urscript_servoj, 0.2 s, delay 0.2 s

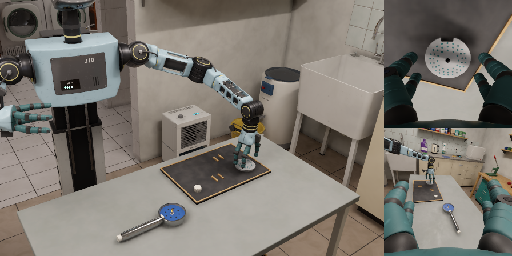R joints 11 52 6 116 130 -66 26, 435 -171 401, 20 98 -7, 97 -18 18, 112, tips 19 -66 131, 19 66 131, -19 66 131, -19 -66 131. L joints 27 72 -37 68 78 -77 -75, 422 572 55, 0 -1 -100, -44 90 -1, 90, tips 19 53 131, 19 -53 131, -19 -53 131, -19 53 132. Torso joints 761. Base. Camera 1518 -270 932, -77 41 -48, 45 89 3
servoj([0.1947, 0.9136, 0.1087, 2.0304, 2.2727, -1.1518, 0.4588]) # right
rq_move(0) # right
set_thumb([0.019, -0.066, 0.131]) # right
set_index([0.019, 0.066, 0.131]) # right
set_middle([-0.019, 0.066, 0.131]) # right
set_ring([-0.019, -0.066, 0.131]) # right
servoj([0.4787, 1.2600, -0.6395, 1.1931, 1.3686, -1.3473, -1.3021]) # left
rq_move(51) # left
set_thumb([0.019, 0.053, 0.131]) # left
set_index([0.019, -0.053, 0.131]) # left
set_middle([-0.019, -0.053, 0.131]) # left
set_ring([-0.019, 0.053, 0.132]) # left
set_torso([0.761])
set_base([0.000, 0.000, 0.0000])

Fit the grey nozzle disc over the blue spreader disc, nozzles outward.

servoj([0.4650, 1.2057, -0.6529, 1.1313, 1.3406, -1.2921, -1.3252]) # left
rq_move(106) # left
set_thumb([0.019, 0.040, 0.131]) # left
set_index([0.019, -0.041, 0.132]) # left
set_middle([-0.019, -0.041, 0.132]) # left
set_ring([-0.019, 0.042, 0.132]) # left
set_base([0.000, 0.000, 0.0002])
